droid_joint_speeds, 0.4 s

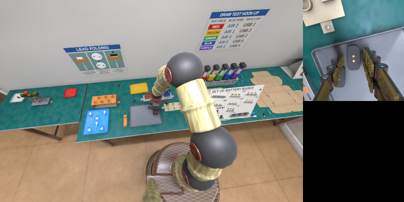R joints -20 18 41 100 0 21 -66, 478 160 29, 0 0 -100, -100 8 0, 40. Torso joints 255. Base. Camera 45 195 930, 51 0 -86, 1 -100 0

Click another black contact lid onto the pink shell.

[0.00, 0.00, 0.00, 0.00, 0.00, 0.00, 0.00, 0.85, 0.000, 0.000, 0.000, 0.000]
